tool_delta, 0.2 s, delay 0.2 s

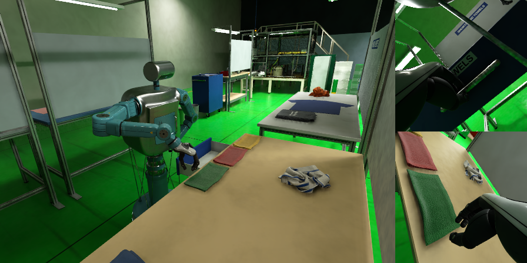R -59 523 930, 0 100 0, 100 0 -2, 23, tips 15 27 124, 21 66 125, 4 66 125. L -63 751 1548, 63 64 -44, -53 77 36, 0, tips 16 -44 122, 21 -55 124, 4 -52 124. Base. Camera 1435, -1 34 94, 100 3 0

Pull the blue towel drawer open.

R501499500500500500499t500500500 L499507483t504471483i498522489m501510494 B500500500
